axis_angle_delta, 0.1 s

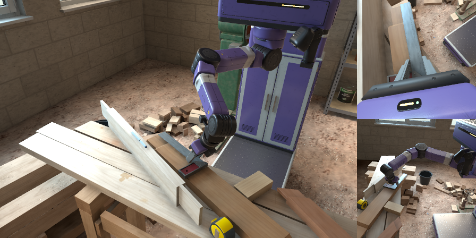R 872 -95 62, -20 -46 -86, -92 39 0, 39. Camera 1633 261 781, -73 -41 -54, -50 87 1

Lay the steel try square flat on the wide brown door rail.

position: 0.0 0.1 -0.5; rotation: -0.46 -0.87 0.20 0.3; gripper: 5.6
